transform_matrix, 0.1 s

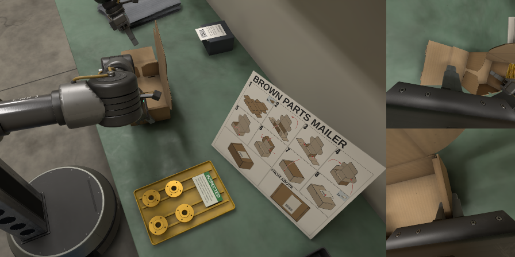R 545 -106 24, 34 0 -94, -16 -98 -6, 9. L 597 219 99, 28 -45 -85, -15 -90 42, 0. Base. Camera 435 -743 899, 22 51 -83, 92 -39 0
right matrix: 0.925 -0.163 0.343 0.545 -0.173 -0.985 -0.002 -0.106 0.338 -0.057 -0.939 0.024; gripper: 0.009
left matrix: 0.947 -0.154 0.282 0.597 -0.013 -0.895 -0.446 0.219 0.321 0.418 -0.850 0.099; gripper: 0.000
base: 0.000 0.000 0.000

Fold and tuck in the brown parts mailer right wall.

right matrix: 0.922 -0.162 0.352 0.544 -0.188 -0.981 0.039 -0.115 0.339 -0.102 -0.935 0.024; gripper: 0.000
left matrix: 0.958 -0.139 0.251 0.606 0.035 -0.814 -0.580 0.267 0.285 0.565 -0.775 0.072
